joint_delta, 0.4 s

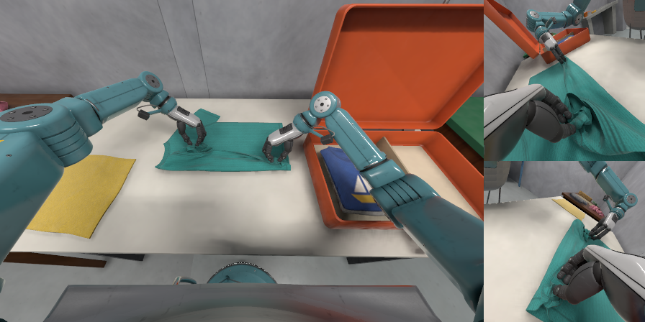R joints 56 24 -37 82 77 -90 -46, 514 -120 31, -16 0 -99, 9 100 -1, 13, tips 15 33 124, 21 60 125, 4 61 125. L joints 90 24 -94 41 128 -77 -72, 587 182 35, -25 1 -97, -9 100 3, 12, tips 15 -33 124, 21 -60 125, 4 -61 125. Torso joints 227. Base. Head 0 54. Camera 175 0 491, 58 0 -81, 0 -100 0

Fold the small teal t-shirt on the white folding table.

R492508505518480524514510t500494500i500505500m500505501 L502540502576483569535511t500506500i500493500m500495500 B500500500 E499500
